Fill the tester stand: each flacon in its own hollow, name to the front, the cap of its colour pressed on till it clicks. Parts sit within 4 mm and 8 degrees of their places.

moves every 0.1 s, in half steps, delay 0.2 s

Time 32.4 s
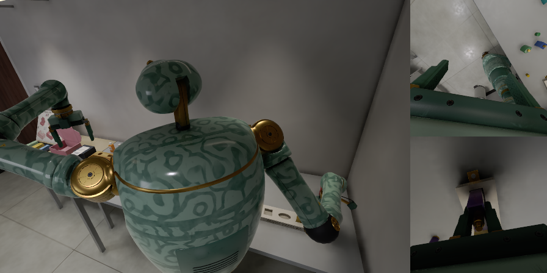C529 R615712406499600498460498408024e573643351 L357601438500600501596500529110e347562368

hold
hold
R500502500500500500500
hold
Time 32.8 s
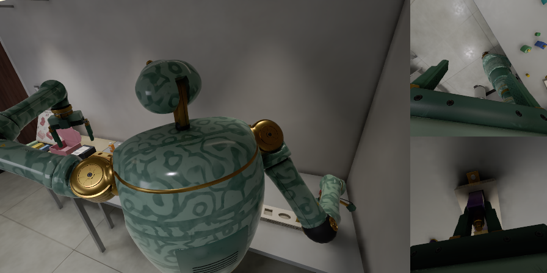C529 R615714406500600498460498408024e572644352 L357601438500600501596500529110e347562368

hold
R500500500
hold
hold
hold
R500498500
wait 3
R500500500500500500515
hold
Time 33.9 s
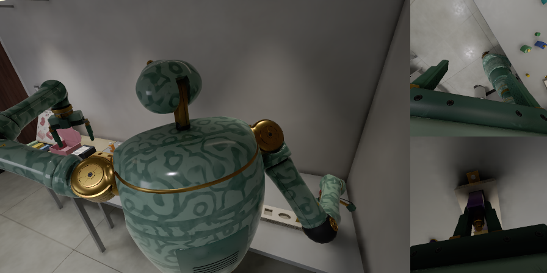C529 R615714406500600498460498408024e572644351 L357601438500600501596500529110e347562368

hold
R500472500
R501432499500500500503
R496422522
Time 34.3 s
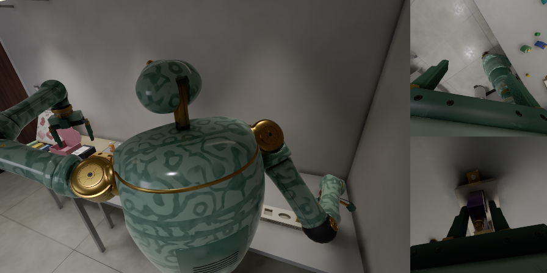C529 R615713406500600498460498408039e572644352 L357601438500600501596500529110e347562368

R489440559500498500504
R485474593501496501500e541508557
R482506614501496501503e533526584
R482528620500496500500e523530599
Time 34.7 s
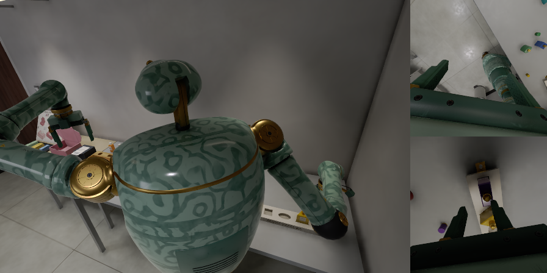C529 R613700415501600499461499408046e578639351 L357601438500600501596500529110e347562368

R482536620500494500500e514528604
R483538611503496500500
R484538598503496500500
R488538576
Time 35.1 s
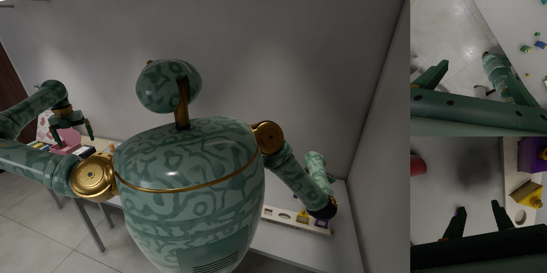C529 R609706441500600499465499407049e584645372 L357601438500600501596500529110e347562368

R492536553
R496526528
hold
hold
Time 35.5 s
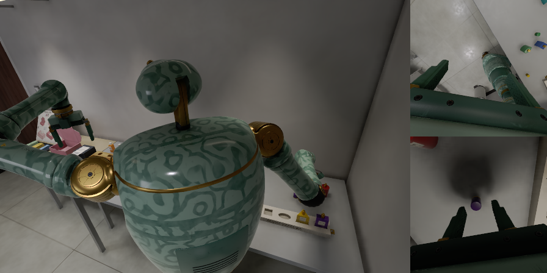C529 R607714456499600499466499406049e583648388 L357601438500600501596500529110e347562368

R499500499
R500502500501500499500
R500506500
R497524503
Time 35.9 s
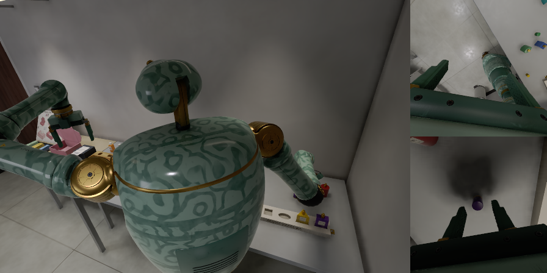C529 R607715456500600500466500406049e583649390 L357601438500600501596500529110e347562368

R496540504
R498540504501498499500
R499530501501498499460
R499514501501500501460
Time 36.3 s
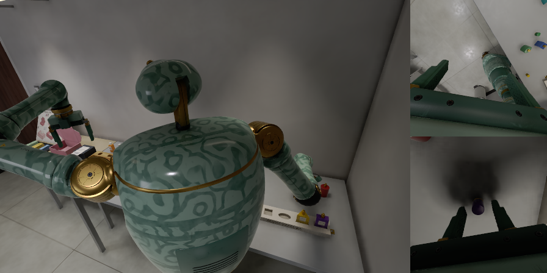C529 R606721457500600500466500406049e581650391 L357601438500600501596500529110e347562368

R499504499500500500460
R500500497500500500477
R500494497
R502470493500496500500
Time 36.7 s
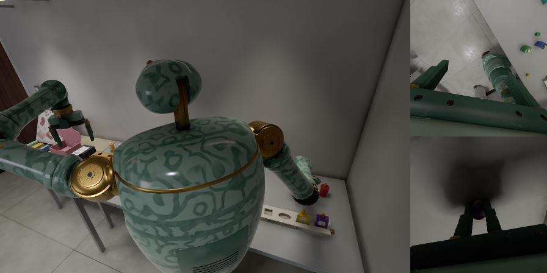C529 R606724457500600500467501406022e580650392 L357601438500600501596500529110e347562368

R505444479500490500500
R508430449500484500500
R512428418500478500500
R516434399500472500500
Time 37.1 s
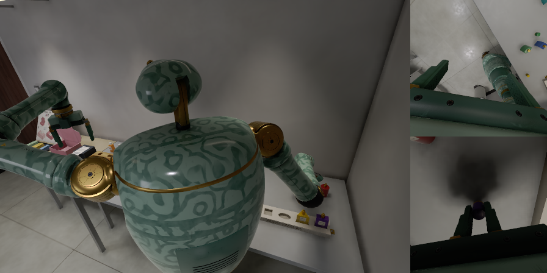C529 R607716453500600501472501404022e582649388 L357601438500600500596500529110e347562368

R519444390499470501500e506464397
R520454386499470501500e496464401
R519460388499470501500e487460403
R517466395500474500500e481462414
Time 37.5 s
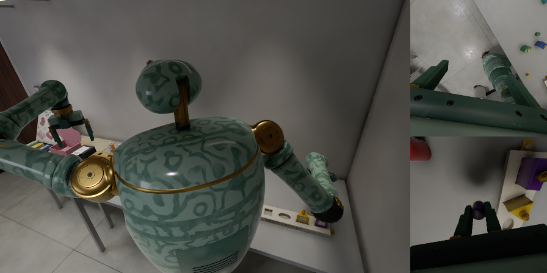C529 R611702432500600501492501400022e585642367 L357601438500600501596500529110e347562368

R518476407500480500500e476468430
R513492428499486501500e477480451
R509506451497492500500
R504508475499496499500
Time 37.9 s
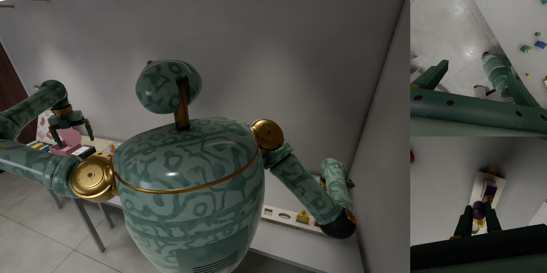C529 R614696410500600501509501400022e581635348 L357601438500600501596500529110e347563368

R502502493
hold
hold
R500508503499500501500
R498516507497500503500
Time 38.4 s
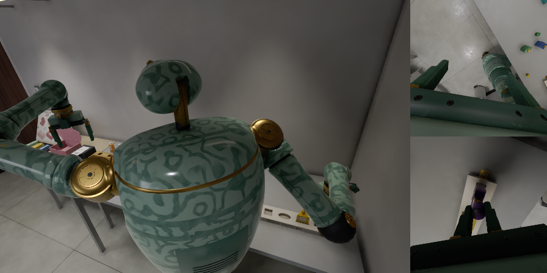C529 R615697406500600501512501401022e579634344 L357601438500600501596500529110e347562368

R498520504
R500522503
R500522500
R499520499
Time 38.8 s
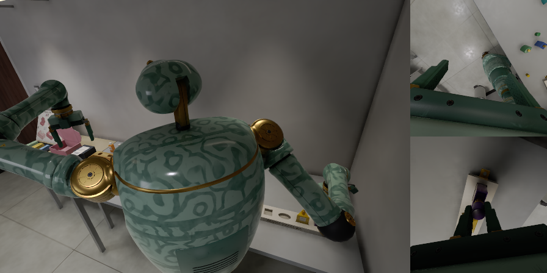C529 R615700406499600499512499401022e579635346 L357601438500600501596500529110e347562368

R501526499
R503516500
R501512499
hold
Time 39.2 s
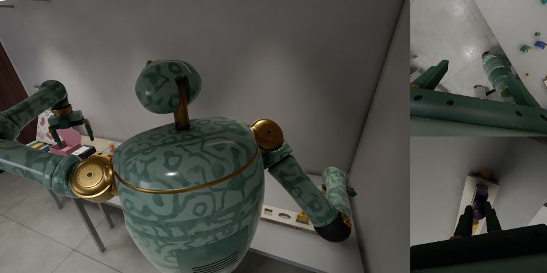C529 R615704406499600499512499401022e578637347 L357601438500600501596500529110e347562368

R501512499500500500500
hold
hold
R501506499
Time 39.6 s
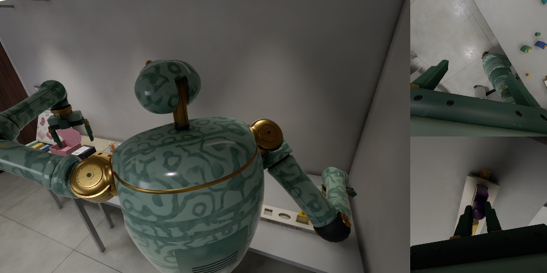C529 R615704406499600499512499401022e578637347 L356601438500600501596500529110e347562368

R500502500500500500516
R500500500
hold
hold
R500492500
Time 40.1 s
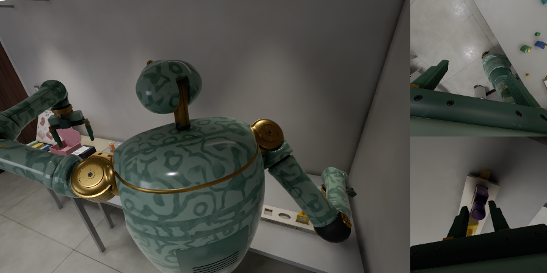C529 R615704406500600499512499401038e578637347 L357601438500600501596500529110e347563368

R505468506500496500500
R513446518500490497512e527480503
R533454554502476493500e541490533
R553476590505464490511
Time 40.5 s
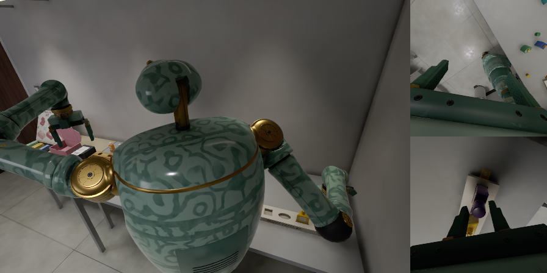C529 R615701407500600499513499401038e579635346 L357601438500600501596500529110e347562368

R563498607505456487500
R566510610506452486508
R565514609509450486500
R562514606509450486500
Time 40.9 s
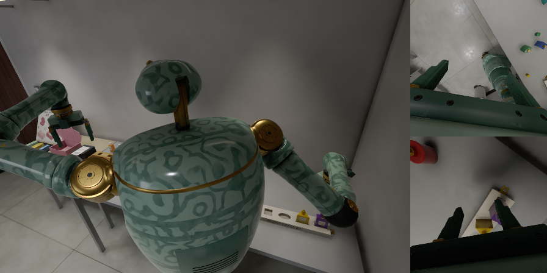C529 R625695424506600502537500407060e589635359 L357601438500600501596500529110e347563368

R557514597510458488500
R550514587509466489500
R540514567506476492500
R528512548504486496500
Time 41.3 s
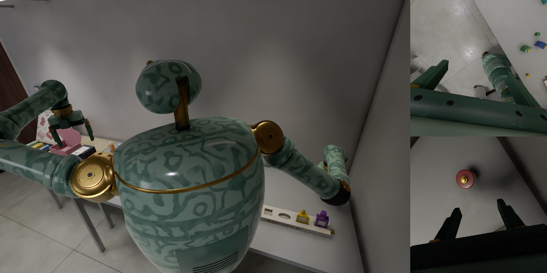C529 R639699447511599511567500426068e596635379 L357601438500600501596500529110e347563368

R515508525503494497500
hold
hold
hold
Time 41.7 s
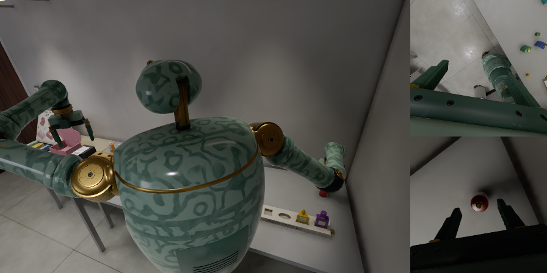C529 R645702458513598515576500435068e598634391 L357601438500600501596500529110e347563368

R500528500
R500558500
R500568500
R500564500501500499500
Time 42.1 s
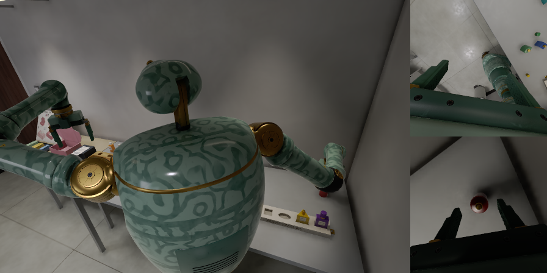C529 R645704458513598515576500435068e597635392 L357601438500600501596500529110e347562368

R500548497
R500530497501500499460
R499514499500500500460
R500504500500500500460
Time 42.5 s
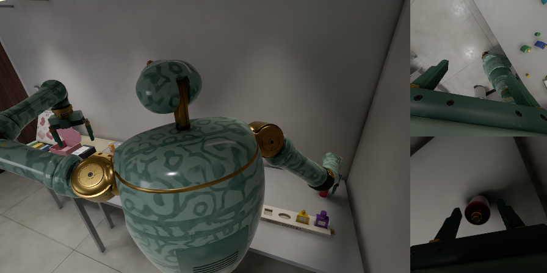C529 R645717458513598516576500435068e594638397 L357601438500600501596500529110e347563368

R500500500
R500500500500500500460
R499500499500500500460
R497496500500498500490
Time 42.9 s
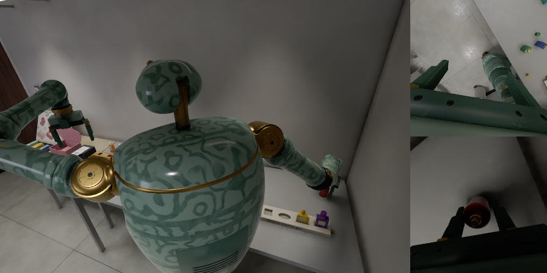C529 R645719458513598516576500435042e593639398 L357601438500600501596500529110e347563368

R486478497500492500490
R466460493500482500490
R428458487500466500500
R396468481500452500500
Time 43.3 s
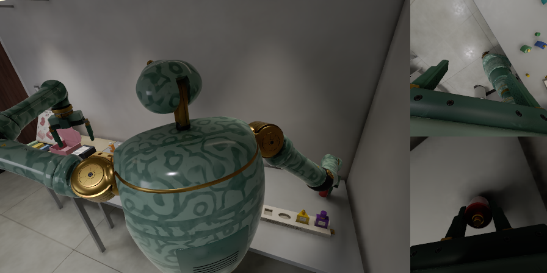C529 R644717457513598516578500438042e594639396 L357601439500600500596500529110e347563368

R378480476500442500500
R372488476500434503500e482504433
R371494475500428503500
R372496476500424500500
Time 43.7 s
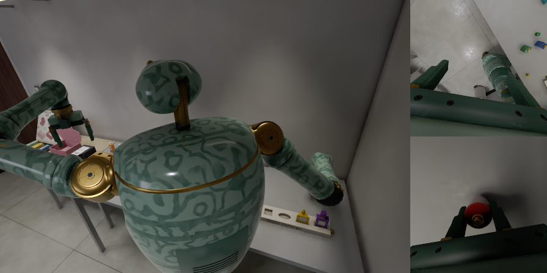C529 R624710454508598520594499466042e592639378 L357601438500600501596500529110e347563368

R371496475500422500500
R371496475499422501500
R371496472499422501500e502492485
R371494472499424501500e500498494
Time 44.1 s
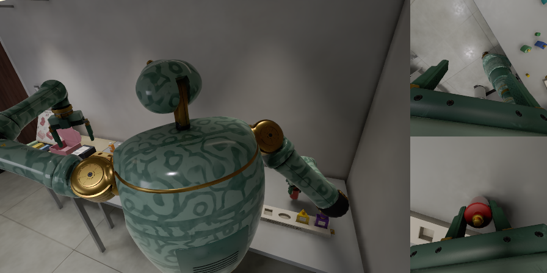C529 R596709449496598521598499521042e590638368 L357601438500600500596500529110e347562368

R371494472499428501500e500502503
R375494473501434501500
R385496475501444501500
R400498477499456501500
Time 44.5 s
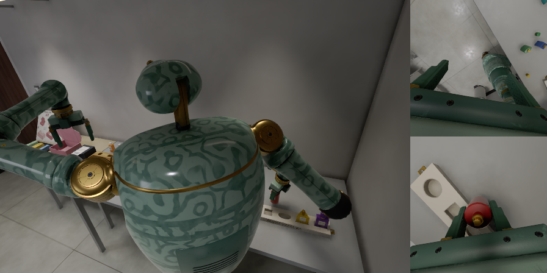C529 R568708443486598514571500570042e590638366 L357601438500600501596500529110e347562368

R421500482499468501500e486520518
R442502488499478501500
R469502493
hold
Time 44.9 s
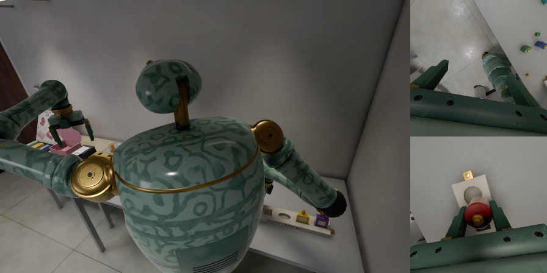C529 R547707438481598509544500590042e589641370 L357601438500600500596500529110e347562368

hold
hold
R497514503503500500500
R494528505
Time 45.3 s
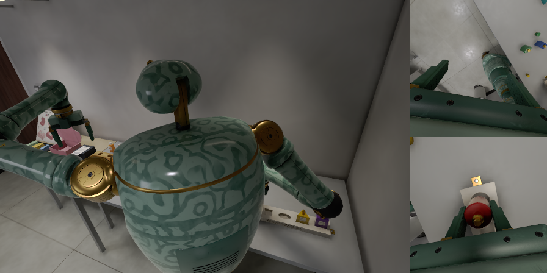C529 R543708437481598508540501592042e587642371 L357601438500600501596500529110e347562368

R497532503
R499530501
R500524500
R501518499
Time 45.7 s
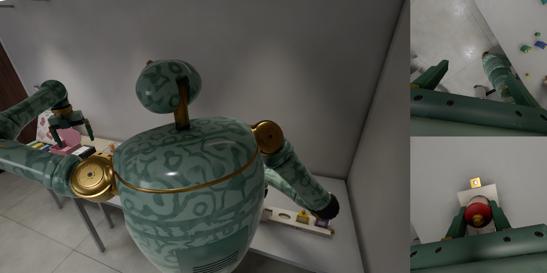C529 R542714438481598509540500592042e585644371 L357601438500600501596500529110e347562368

hold
R500502500
hold
hold
R500498500
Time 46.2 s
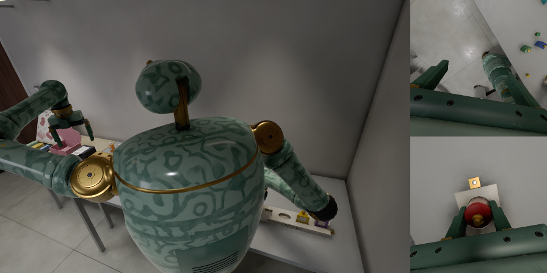C529 R542717438481598509540499592042e584645371 L357601438500600501596500529110e347562368

hold
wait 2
R500500500500500500516
hold
hold
